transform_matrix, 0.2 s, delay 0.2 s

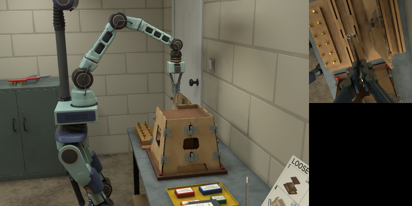R 559 49 301, 0 1 -100, 100 1 0, 5. Base. Camera 118 -1864 742, 16 96 -25, 99 -17 -2
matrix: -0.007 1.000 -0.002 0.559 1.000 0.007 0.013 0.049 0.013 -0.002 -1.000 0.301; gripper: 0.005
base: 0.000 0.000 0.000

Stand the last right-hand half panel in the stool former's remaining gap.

matrix: 0.409 0.912 0.000 0.532 0.912 -0.409 0.042 0.008 0.039 -0.017 -0.999 0.330; gripper: 0.000
